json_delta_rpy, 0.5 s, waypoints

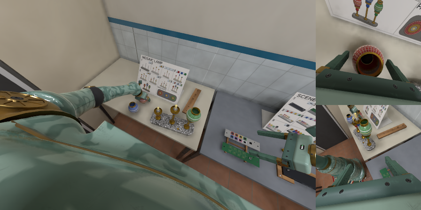R 364 -263 328, 19 65 -73, 96 -27 0, 95. L 510 401 47, 36 2 -93, 6 -100 0, 108. Base. Head 28 56. Camera 83 33 756, 49 26 -83, 47 -88 0

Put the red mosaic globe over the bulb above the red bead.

{"right": {"position": {"x": -0.4, "y": 0.1, "z": 0.2}}, "left": {"position": {"x": -0.3, "y": 0.2, "z": -0.1}, "rotation": {"roll": 0.4, "pitch": 0.2, "yaw": 0.0}, "grip": 0.38}, "base": {"forward": 0.1, "left": 0.1, "turn_left": 0.0}}
